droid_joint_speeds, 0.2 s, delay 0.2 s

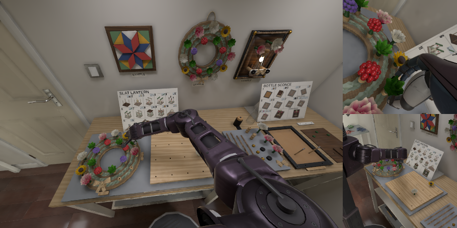R joints 71 16 -106 69 40 -42 67, 590 1 88, 0 0 -100, 96 26 0, 36, tips 11 14 104, 20 64 105, 4 63 105, -9 36 47, -19 35 43. Torso joints 784. Base. Head -26 44. Camera 126 -37 709, 65 -31 -70, -44 -90 0

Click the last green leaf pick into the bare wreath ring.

[0.04, 0.01, 0.01, 0.02, 0.06, -0.02, -0.04, 0.34, 0.001, -0.042, 0.001, 0.000, 0.039, 0.001, 0.000, 0.040, 0.001, 0.000, 0.000, 0.007, 0.000, 0.000, 0.000, 0.000, 0.000, 0.000, 0.00, 0.00, 0.00]
